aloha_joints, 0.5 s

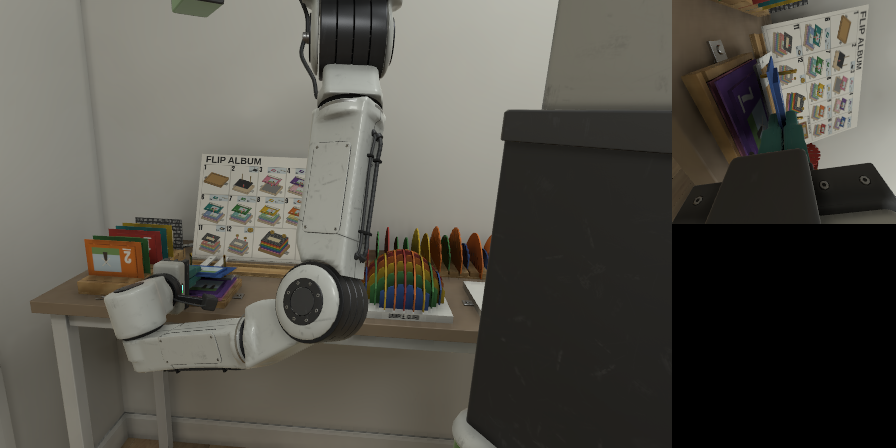R joints -153 27 121 85 -114 -69 17, 643 179 38, 83 -55 -12, 10 -7 99, 7. Torso joints 489. Base. Camera -217 330 372, 84 -49 -25, -49 -87 4
[-2.670, 0.474, 2.119, 1.481, -1.983, -1.205, 0.297, 0.07, 0.489, 0.000, 0.000, 0.000]

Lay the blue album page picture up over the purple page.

[-2.662, 0.459, 2.115, 1.435, -1.986, -1.216, 0.335, 0.00, 0.489, 0.000, 0.000, 0.000]
